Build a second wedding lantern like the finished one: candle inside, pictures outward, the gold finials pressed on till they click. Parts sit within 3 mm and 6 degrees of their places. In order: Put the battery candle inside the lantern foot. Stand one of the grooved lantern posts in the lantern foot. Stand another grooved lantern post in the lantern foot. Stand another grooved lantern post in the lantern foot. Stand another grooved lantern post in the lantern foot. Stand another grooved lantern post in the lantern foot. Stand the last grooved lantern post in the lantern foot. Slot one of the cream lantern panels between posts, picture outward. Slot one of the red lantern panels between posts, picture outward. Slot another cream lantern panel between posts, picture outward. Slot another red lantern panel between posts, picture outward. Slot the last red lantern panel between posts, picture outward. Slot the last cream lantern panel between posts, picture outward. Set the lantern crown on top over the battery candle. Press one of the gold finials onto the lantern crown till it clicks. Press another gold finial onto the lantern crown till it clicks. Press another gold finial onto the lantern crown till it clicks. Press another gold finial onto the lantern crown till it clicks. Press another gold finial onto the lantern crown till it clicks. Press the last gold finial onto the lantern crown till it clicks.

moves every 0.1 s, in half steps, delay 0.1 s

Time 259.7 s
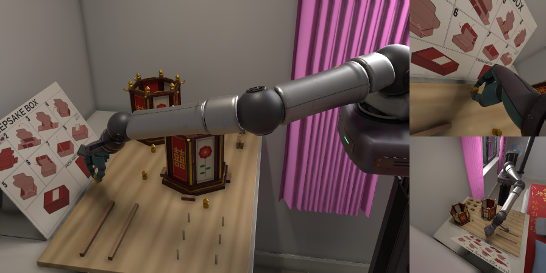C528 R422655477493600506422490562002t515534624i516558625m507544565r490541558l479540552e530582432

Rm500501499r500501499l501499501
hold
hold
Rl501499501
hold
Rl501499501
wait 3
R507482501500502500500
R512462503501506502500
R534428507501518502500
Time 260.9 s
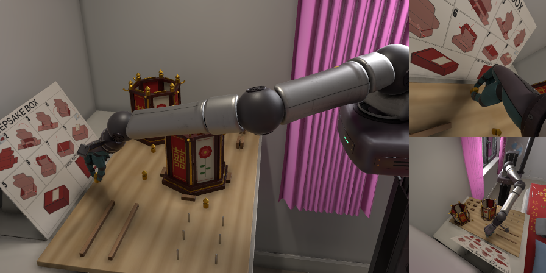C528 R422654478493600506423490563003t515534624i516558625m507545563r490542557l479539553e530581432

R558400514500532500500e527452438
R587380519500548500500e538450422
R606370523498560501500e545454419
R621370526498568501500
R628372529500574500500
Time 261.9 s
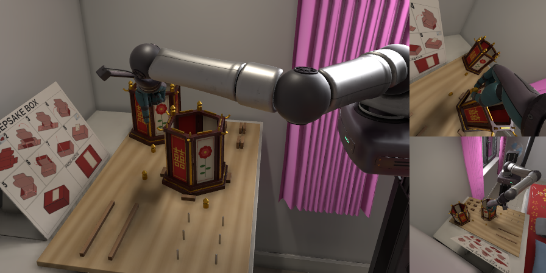C528 R463609486497599510493490599003t515534624i516558625m507545563r490542557l479539553e545563408

R566500517502540499500
R539526509
R520534506
R508526503500504500500
R503512503500502500500
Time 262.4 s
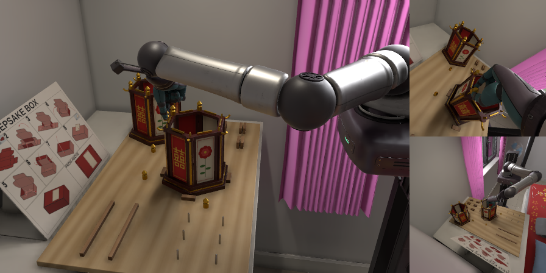C528 R474610488500599511515489598003t515534624i516558625m507545563r490542557l479539553e546565406

hold
hold
hold
R501502502498500496500
R499504503498500495500
R499506503498500495500
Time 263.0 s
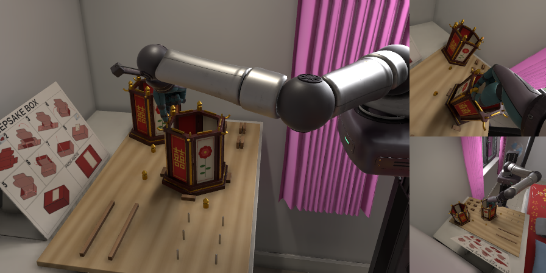C528 R474611488501599511515489598003t515534624i516558625m507545563r490542557l479539553e546566406

R501508502
R503508501
R503508501
R503508503
R503508503
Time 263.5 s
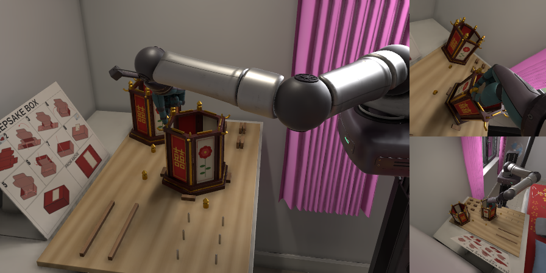C528 R473613488503599510515490598003t515534624i516558625m507545563r490542557l479539553e545566407

R503506503
R503506501
hold
hold
hold
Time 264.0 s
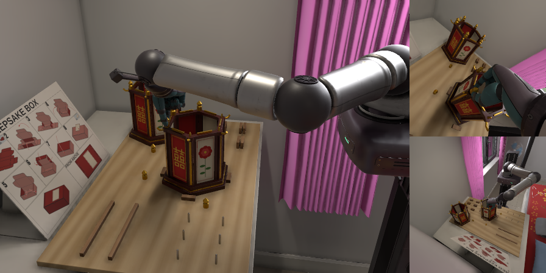C528 R474615488503599510515490598003t515534624i516558625m507545563r490542557l479539553e545567407

hold
Rt501512497i502489496m499499510r500499508l500501506
Rt503524490i504476489m499499507r500499506l500501504
R503504503t505535483i507467481m500499503r500500502l500502500
R503508503i506467481m500500497r500500497l500500498
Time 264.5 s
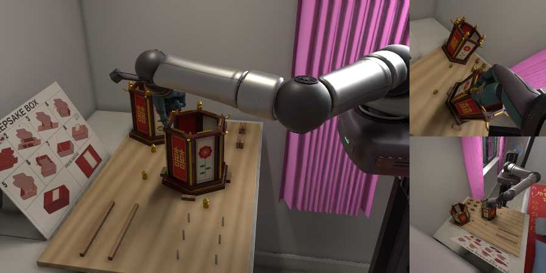C528 R474615488503599510515490598001t515535624i517557625m506544570r490541563l479539557e545567407

R502514504t505533484i506467481l500500498
R502514504m500500497r500501497l500500498
R502518504m500500497r500501497
R503522503e498520501
R503526503m500501497r499501498l500501498
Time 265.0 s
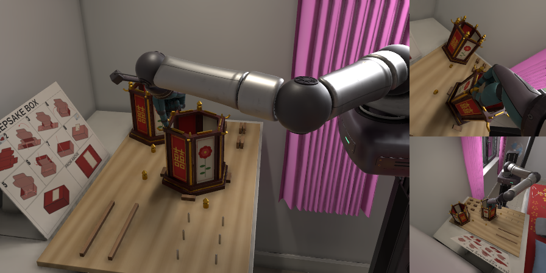C528 R473616488502599510515490598000t514536623i516557625m506544565r490542558l479540553e545567407

R503532503
hold
hold
R504530505
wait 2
R504520505
R503510503
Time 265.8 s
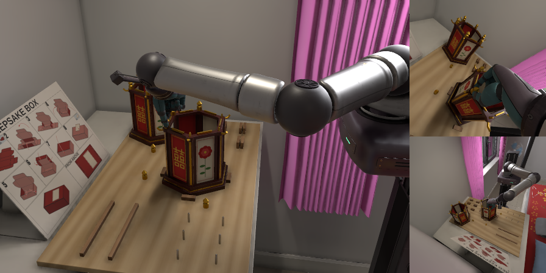C528 R473616488502599510515489598000t514536623i516557625m506545563r490542556l478541552e545569407

R503502503
R503494503
R503492503
R503492503
hold
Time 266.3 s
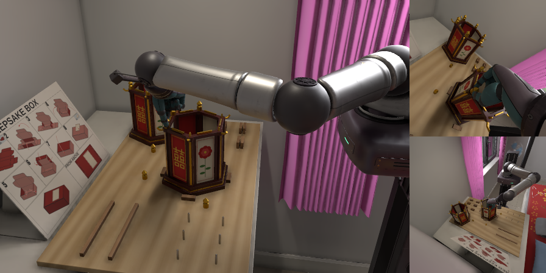C528 R473616488503600509515490598000t514536623i516557625m506545563r490542556l478541552e545568407

R503492503
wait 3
R503496501t504526489i505475488l500501499
R503498501t501509497i501491497l500501500
R503500501t500499500i500501500l500499500
Rt500497500i500503500l500499501
Rt500495500i499505500
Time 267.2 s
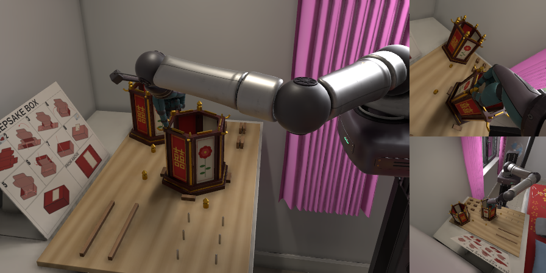C528 R473616488503599510515490598002t513534624i516558625m506545563r489543556l478541551e545568407

Rt501490500i499511500m500498503r500499502l501499502
Rt501490501i499511500m500497505r500498506l501499505
Rt501494501i500506500m500500506r501498506
Rm500500504r500500503
Rt501501500m500501506r500499503l501500502
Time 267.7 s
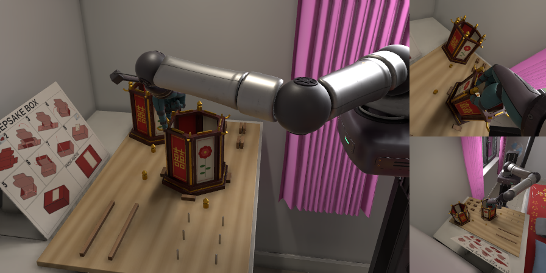C528 R474616488503599510515490598018t514523624i515570625m506542567r490541561l478539556e545568407

R503500501m500500502r500500502
Rm500500502l500500502
Rm500500502r500500502l500500502
Rr500500502
hold
Rm500501501
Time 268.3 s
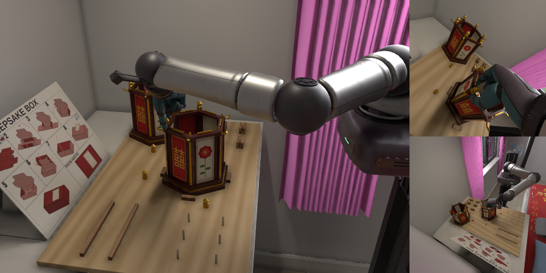C528 R474616488503599510515490598017t515524624i515570625m507543573r490540565l478539559e545568407

hold
R503492501
R503480501
R499460503
R495442504499498498500
R482448508499492494500e485478520
R460474513499484487500e472492536
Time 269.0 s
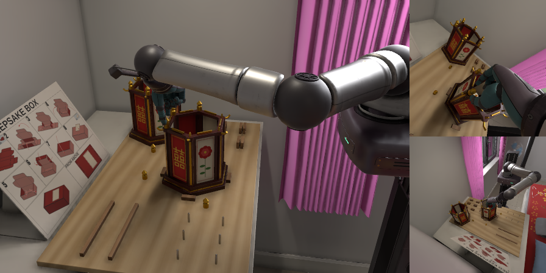C528 R473611488503599510515490598018t515524624i515569625m507544574r490540566l478539559e545565407

R438520518499478483500
R420566522497472479500
R420604522497472479500
R431632517498474481500
R451648513501480487500e467580560
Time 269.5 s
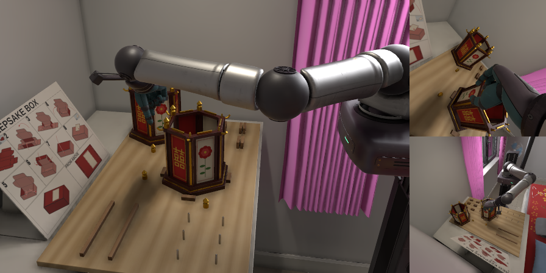C528 R461615491514599510499490599018t515524624i515569625m507544574r490540566l478539559e537567419

R468654507501486493500e478590549
R483646505
R493628503499496498500
R499598503
R501568502498500501500
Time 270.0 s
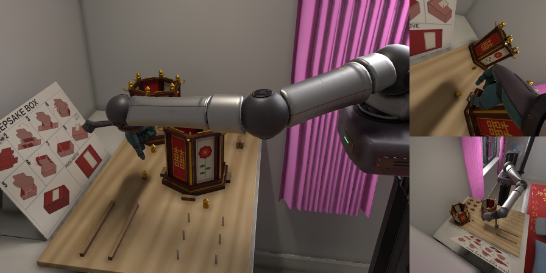C528 R454645493520597512489490599018t515524624i515569625m507544574r490540566l478539559e532583429

R503540503
hold
hold
R503500501
hold
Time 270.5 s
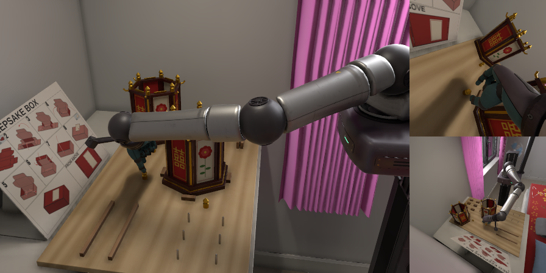C528 R454655493519597512489490599018t515524624i515569625m507544574r490540566l478539559e532587431

hold
R501514502
R501530502
R501542502
R501542502500498500500
R503528501
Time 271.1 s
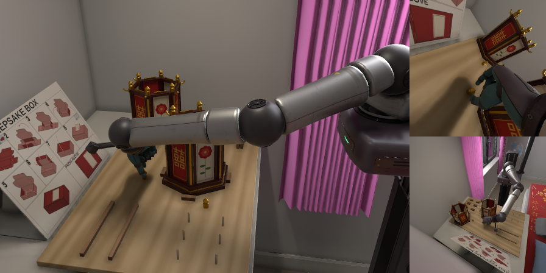C528 R453659493519597512489490599018t515524624i515569625m507544574r490540566l478539559e532589433

hold
hold
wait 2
Rt500505500i500495500
hold
Rt500505500i500495500
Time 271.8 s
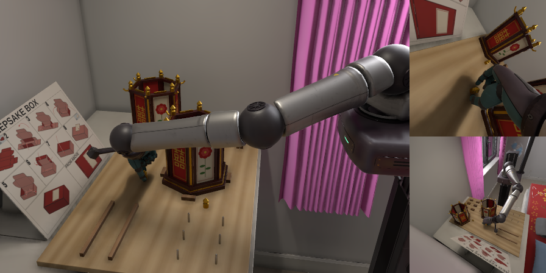C528 R453663493519597512488490599016t515525624i515569625m507544574r490540566l478539559e532591434

Rt500505500i500495500
Ri500495500
Rt500504500i500495500
Rt500504500i501495500
Rt500505500i501495500
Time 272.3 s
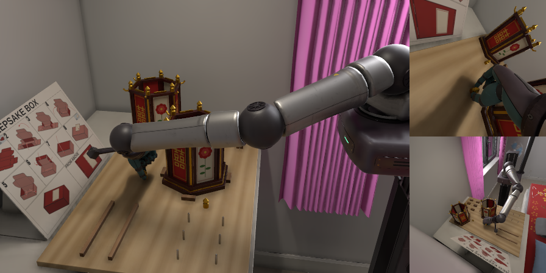C528 R453663493519597512488490599005t515532624i515561626m507544574r490540566l478539559e532591434

Rt500502499i500497499
Rt501506498i501493498m500500499r500500499l501500499
Rt501510496i502489496m500500497r500500497l501500497
Rt501512496
R503490501t501512496i502488496m500500497r500500497
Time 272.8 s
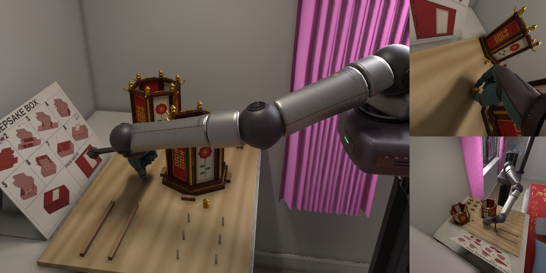C528 R453663493519597512488490599003t515534624i516558626m507544573r490540565l479539558e532591434

R503474501i501489496m500500497r500500497l501500498
R503458501m500500497l501500498e500486489
R503452501m500500497r500500497l500500498
R501460502m500500497r500500497l500500498
R502474504
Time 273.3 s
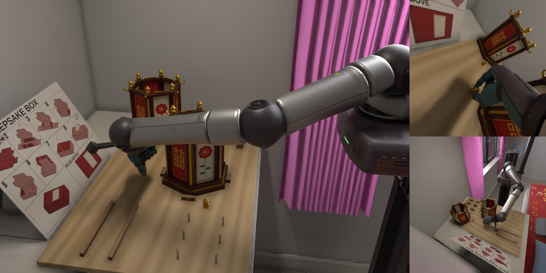C528 R453658493519597512488490599002t515534624i516558625m507544568r490540561l479540555e532589432

Rm500500497r500501497l500501498
hold
R503498501
Rm500501498r499501499l500501499
Rl501499501
hold
